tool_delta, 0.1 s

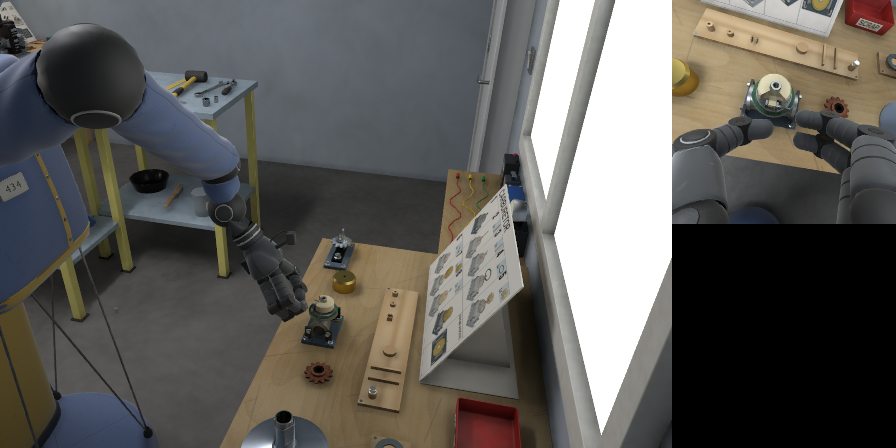R -57 734 926, 57 80 -16, -10 -13 -99, 24, tips 0 -24 158, 15 22 160, -15 23 160. Base. Camera 810, 1 50 87, 100 -2 0

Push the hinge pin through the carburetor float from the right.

R499498504504491514501t500501501i500500500m500500500 B500500500
